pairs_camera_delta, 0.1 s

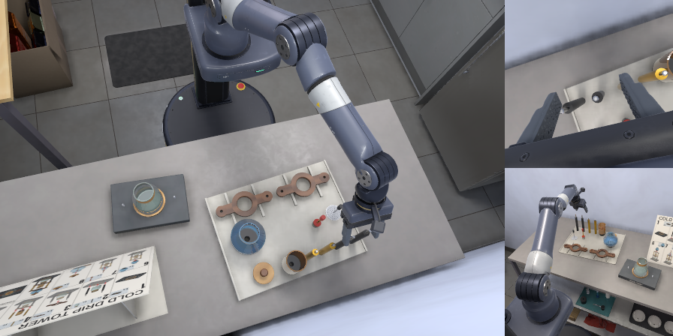R 278 176 933, 4 76 65, -96 21 -17, 72. Base. Camera 1103, 9 -37 -92

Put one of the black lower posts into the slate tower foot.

position x=-2 y=+4 z=+7 grip=-36 | base forward=+0 left=+0 turn_left=+0.0
